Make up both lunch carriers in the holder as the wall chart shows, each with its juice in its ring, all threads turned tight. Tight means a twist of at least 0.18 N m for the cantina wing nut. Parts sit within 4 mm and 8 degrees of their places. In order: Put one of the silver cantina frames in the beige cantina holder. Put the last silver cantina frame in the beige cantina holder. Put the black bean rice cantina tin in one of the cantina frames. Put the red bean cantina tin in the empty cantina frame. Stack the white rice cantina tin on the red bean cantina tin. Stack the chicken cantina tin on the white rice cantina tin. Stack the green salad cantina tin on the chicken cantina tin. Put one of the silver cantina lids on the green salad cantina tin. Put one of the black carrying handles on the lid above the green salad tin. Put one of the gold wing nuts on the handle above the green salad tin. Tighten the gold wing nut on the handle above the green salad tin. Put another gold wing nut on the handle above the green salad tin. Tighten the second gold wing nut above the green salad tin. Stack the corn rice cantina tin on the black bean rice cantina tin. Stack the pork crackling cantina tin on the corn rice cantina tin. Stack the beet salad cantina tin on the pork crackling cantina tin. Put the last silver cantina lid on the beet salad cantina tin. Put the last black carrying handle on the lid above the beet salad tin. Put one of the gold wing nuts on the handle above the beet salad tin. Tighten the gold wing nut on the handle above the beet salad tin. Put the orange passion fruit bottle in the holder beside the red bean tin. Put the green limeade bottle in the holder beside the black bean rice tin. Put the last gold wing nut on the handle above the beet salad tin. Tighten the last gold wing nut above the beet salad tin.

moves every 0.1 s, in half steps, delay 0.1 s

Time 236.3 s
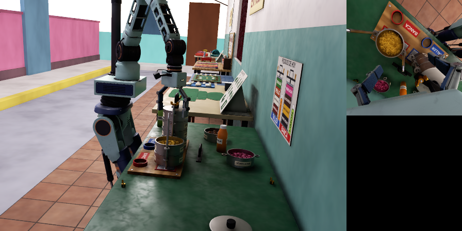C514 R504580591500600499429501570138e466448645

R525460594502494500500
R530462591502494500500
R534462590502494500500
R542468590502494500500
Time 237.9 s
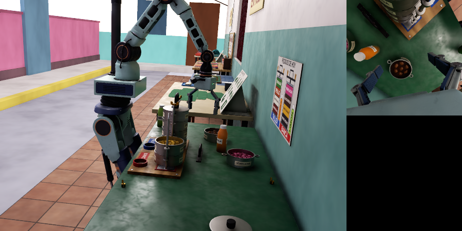C514 R546599653499600500418499557138e498460661

R566568534500496498500
R559558528499496498500
R550548524499496498500
R535532517
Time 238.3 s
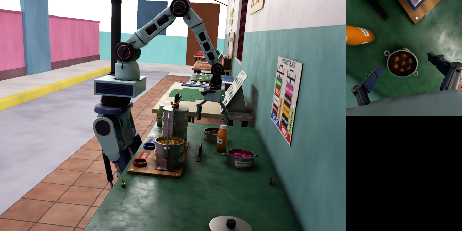C514 R560613660499600500416499554138e511472664

R520518509
R509508504
hold
hold
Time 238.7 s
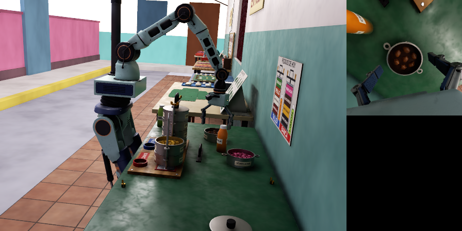C514 R564617662499600500416500554138e514475665

hold
hold
hold
hold
R501518502e506514491
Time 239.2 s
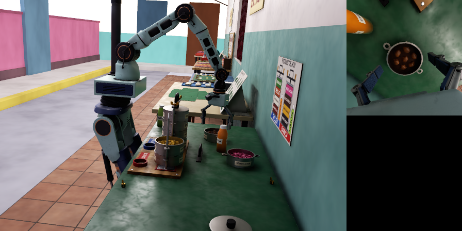C514 R564616662500600500416500554138e513475665

R501536504e516526492
R501542502e519528498
R501538502
R500530502
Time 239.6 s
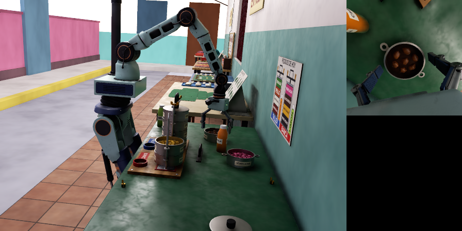C514 R564625663499600500416500554138e517481664

R500520500
R500510500
hold
hold
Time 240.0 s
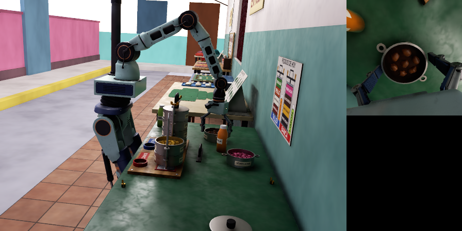C514 R564627663500600500416500554138e518483664

R500500500500500500460
R500500500500500500460
R500500500500500500460
R500500500500500500460
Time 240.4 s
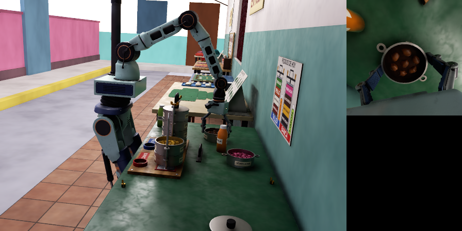C514 R564627663500600500416500554121e518483664

R500500498500500500490
R500500498500500500490
R500500500500500500490
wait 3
R500500500
hold
hold
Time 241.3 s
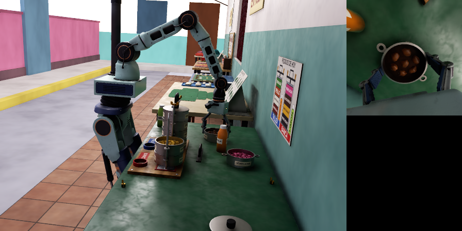C514 R564627663500600500416500554121e518483664

R500476500
R500448498
R497426487
R492414471
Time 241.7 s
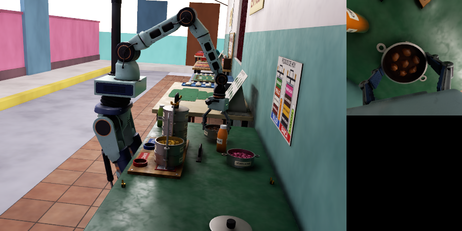C514 R563616661500600500416500554121e514476664

R486414454500502500500
R482416438
R477422431502504500500e445458462
R476424427e445462464
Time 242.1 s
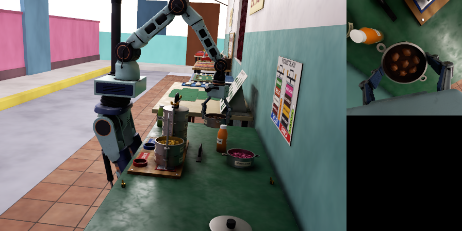C514 R560600649500600500417500555121e502465658

R473430424500504500500e449466471
R471432421e450468476
R466436420500504502500
R464440419500504502500
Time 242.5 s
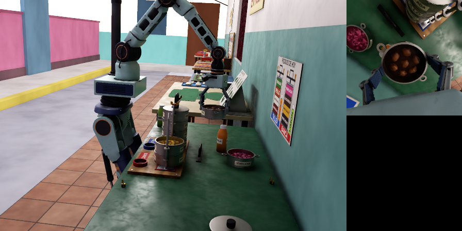C514 R553586632500600501418500557121e491457653

R460444417500504500500
R458448418500504500500
R453450419500506500500
R452450419
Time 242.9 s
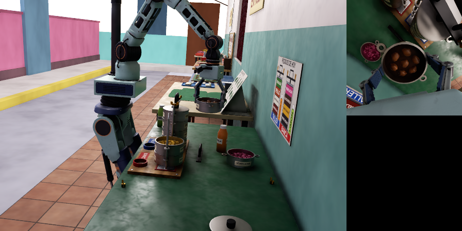C514 R542573612500600501420500560121e482453649

R448450418498504500500
R444452423498504500500
R440456422500506502500e463492483
R437466421500506502500
